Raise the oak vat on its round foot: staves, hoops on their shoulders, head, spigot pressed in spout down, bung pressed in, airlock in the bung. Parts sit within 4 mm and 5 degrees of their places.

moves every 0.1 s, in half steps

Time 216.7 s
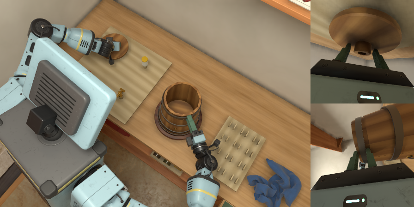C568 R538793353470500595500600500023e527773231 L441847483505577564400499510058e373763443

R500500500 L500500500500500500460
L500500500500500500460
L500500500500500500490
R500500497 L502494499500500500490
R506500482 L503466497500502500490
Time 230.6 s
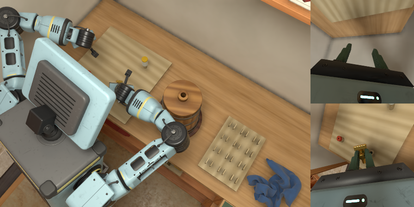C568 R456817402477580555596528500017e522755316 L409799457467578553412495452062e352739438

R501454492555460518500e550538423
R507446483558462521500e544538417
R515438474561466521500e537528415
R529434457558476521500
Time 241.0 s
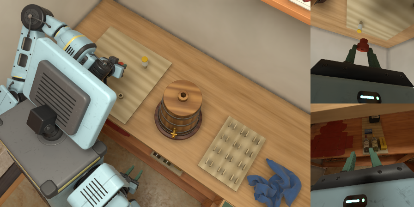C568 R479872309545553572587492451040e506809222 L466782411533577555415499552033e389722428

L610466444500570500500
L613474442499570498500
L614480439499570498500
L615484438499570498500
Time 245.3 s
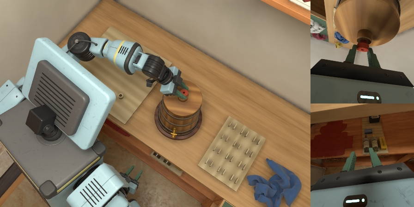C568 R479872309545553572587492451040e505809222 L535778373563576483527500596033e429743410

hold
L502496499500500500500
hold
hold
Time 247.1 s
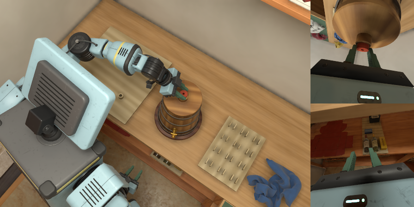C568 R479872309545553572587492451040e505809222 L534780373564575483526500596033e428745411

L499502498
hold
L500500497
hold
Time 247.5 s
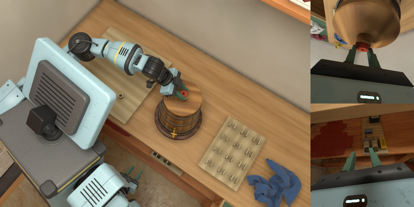C568 R479872309545553572587492451040e505809222 L534780373562576483526500596033e429745411

hold
hold
hold
L500500500500500500527
hold
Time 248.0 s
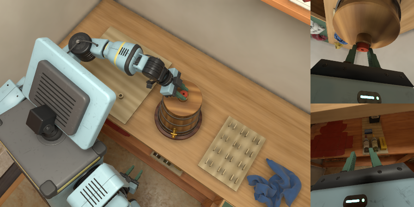C568 R479872309545553572587492451040e505809222 L535780373562576483526500596037e429745411

hold
hold
hold
hold
L491490502
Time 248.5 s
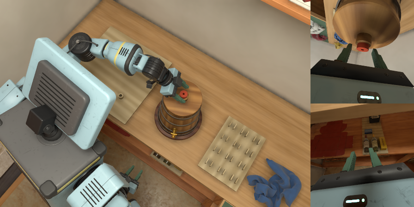C568 R479872309545553572587492451040e505809222 L535780373562576483526500596060e429745411

L478470506
L465460517500496500500e470468523
L449466533501490502500e455464534
L438484556503480500500e441472545
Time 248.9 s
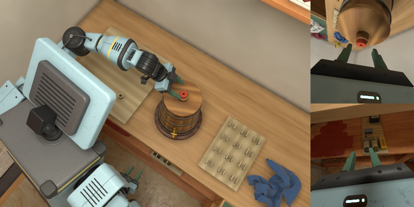C568 R479872309545553572587492451040e505809222 L529774376563576485524500597060e423739416

L430504581504470499500e429478553
L425524597506464500500e422484554
L422530602506458498500
L422532599506456495500
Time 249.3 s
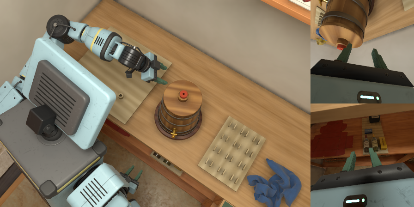C568 R479872309545553572587492451040e505809222 L511776396565576506497495600060e406736427

L423544598506454495500
L429560593506450492500
L435574587508450488500
L443586578508452485500
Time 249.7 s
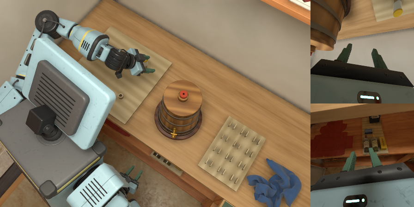C568 R479872309545553572587492451040e505809222 L497786414564571529466492594060e393740435

L450596567508452485500
L456606559507454483500
L462610551508458482500e509572508
L468612549510462481500e514578504
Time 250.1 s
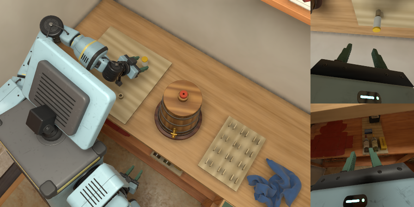C568 R479872309545553572587492451040e505809222 L485811429556560557433493574060e392754438

L474610549510466481500e514582498
L485604550505474485500e512578495
L504582547504484489500e512558492
L509558535502492496500
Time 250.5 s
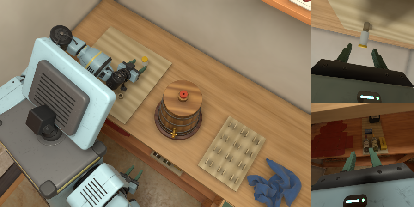C568 R479872309545553572587492451040e505809222 L482832440550551570419499559060e395770437

L506524516502498499500
hold
hold
hold
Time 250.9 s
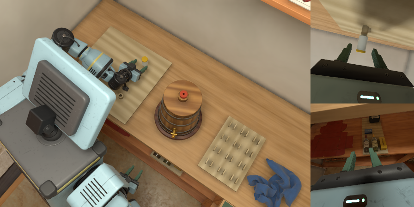C568 R479872309545553572587492451040e505809222 L483835442550550571419499558060e396772437

L513512515
L523522530
L527526537
L524522534
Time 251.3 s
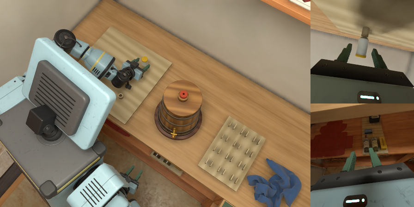C568 R479872309545553572587492451040e505809222 L487839447550550571419499558060e397774436

L514514519
hold
L500500500
hold
L500500500500500500460
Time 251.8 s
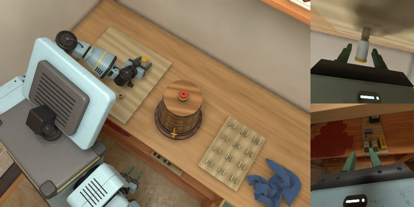C568 R479872309545553572587492451040e505809222 L489841449550550571419499558060e398775435

L500500500500500500460
L500500500500500500460
L500500500500500500460
L500500500500500500490
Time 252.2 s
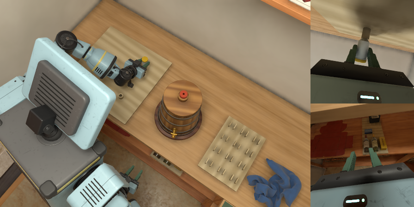C568 R479872309545553572587492451040e505809222 L489841449550550571419499558031e398775435

L500500500500500500490
L500496500500500500490
L500476500
L500450500
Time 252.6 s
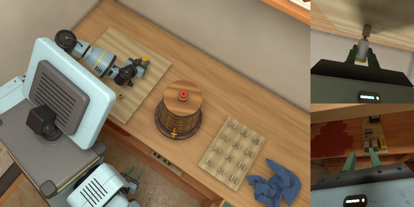C568 R479872309545553572587492451040e505809222 L489837449550550571419499558031e398774436

L503428495500504500500
L508412485500510500500e485442510
L522400468500522500500e488434508
L535392449500532500500e488432505
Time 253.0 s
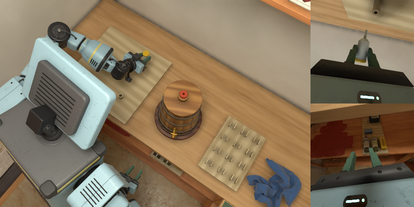C568 R479872309545553572587492451040e505809222 L492818444558550564426499568031e395763438

L540388436500538500500e487432500
L543386431500542500500
L545390427500544500500
L547400423500546500500
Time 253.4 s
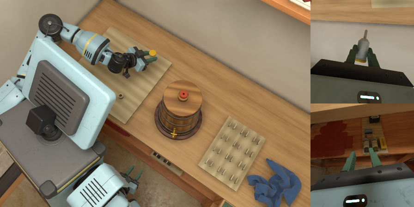C568 R479872309545553572587492451040e505809222 L500797432573550547447499585031e393748437

L552404413500548500500
L556412406500550500500
L558422399500550500500
L560430395499548498500e538448464
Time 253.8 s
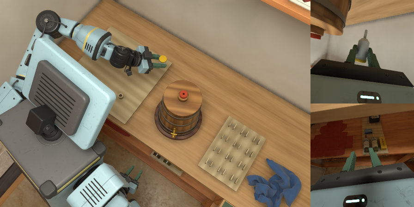C568 R479872309545553572587492451040e505809222 L514776409585550514485499599031e396737433

L562440391499546498500
L562450388500544500500
L562454385500540500500
L561458390500534500500
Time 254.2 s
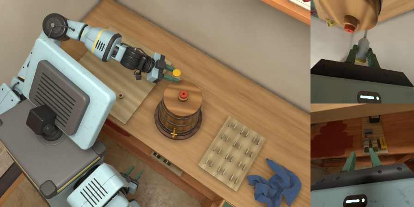C568 R479872309545553572587492451040e505809222 L528765385585550487516499599031e408728422

L551474409500526500500
L537492433500518500500
L520500465
hold
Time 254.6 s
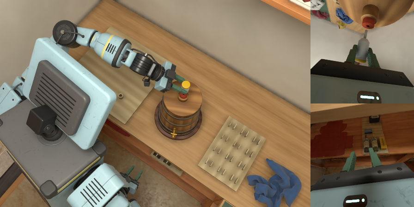C568 R479872309545553572587492451040e505809222 L535763373583550478526499596031e418730415

hold
hold
hold
hold
L501502502
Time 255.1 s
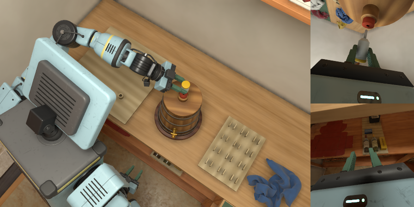C568 R479872309545553572587492451040e505809222 L534763373584550478526499596031e418729415

hold
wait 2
L500502500
L501506502499500498500
L501510502
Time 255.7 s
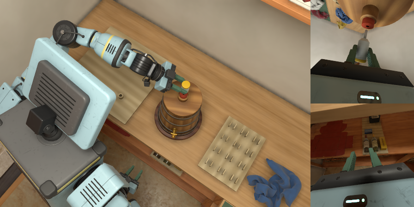C568 R479872309545553572587492451040e505809222 L535763373584550478526499597031e418730416

L501512502
L500512500
L500512500e502500499
L500512500e500496497
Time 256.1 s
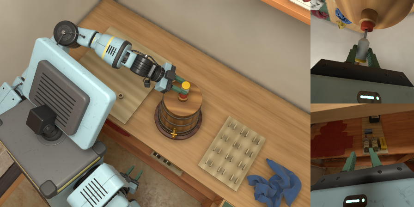C568 R479872309545553572587492451040e505809222 L535766373584550477526500597031e418731416

L500510500
L500512500
L500512500
L500512500
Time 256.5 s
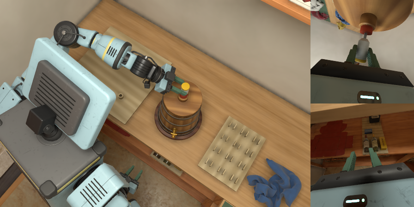C568 R479872309545553572587492451040e505809222 L535768373584550477526500596031e418731416

L500512500
L500510500
L500510500
L500510500
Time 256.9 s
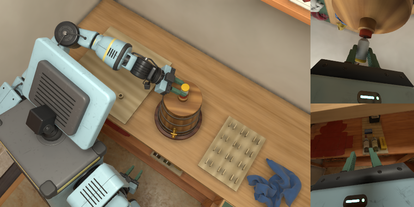C568 R479872309545553572587492451040e505809222 L535771373584550477526500596031e418732416

L500510500
L500508500
hold
hold
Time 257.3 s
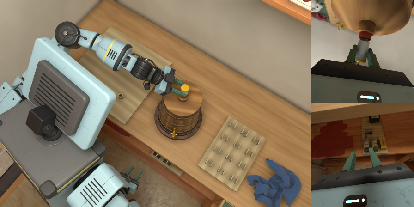C568 R479872309545553572587492451040e505809222 L535772373584549477526500596031e419733416

L500504500500500503529
hold
L502502499500500500500
hold
